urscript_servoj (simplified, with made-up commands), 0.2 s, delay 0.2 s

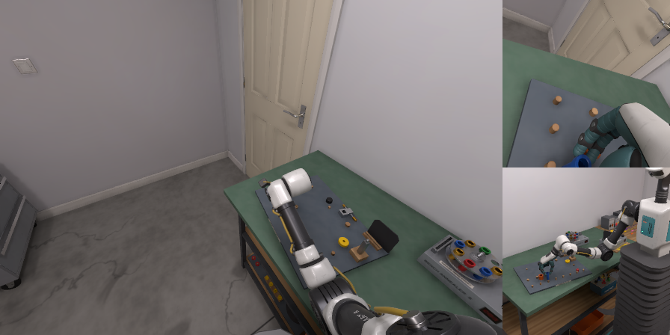R joints 19 15 97 -1 -82 25, 523 -359 930, 0 0 -100, 90 -44 0, 14, tips 15 31 124, 24 60 125, 6 61 125, -10 40 60, -21 40 54. Torso joints 409. Base. Head -22 38. Camera 75 -37 1524, 72 -29 -62, -38 -93 0
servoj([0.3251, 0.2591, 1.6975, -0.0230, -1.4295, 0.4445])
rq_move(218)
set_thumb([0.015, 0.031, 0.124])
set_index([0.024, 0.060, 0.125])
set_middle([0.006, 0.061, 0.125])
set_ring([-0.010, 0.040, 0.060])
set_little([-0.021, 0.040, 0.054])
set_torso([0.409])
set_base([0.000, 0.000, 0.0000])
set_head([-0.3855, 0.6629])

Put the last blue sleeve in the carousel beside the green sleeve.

servoj([0.3643, 0.4082, 1.7427, 0.0436, -1.5607, 0.5905])
rq_move(255)
set_thumb([0.016, 0.045, 0.120])
set_index([0.023, 0.053, 0.123])
set_middle([0.006, 0.054, 0.122])
set_ring([-0.010, 0.041, 0.057])
set_little([-0.021, 0.041, 0.052])
set_base([0.000, 0.000, 0.0003])
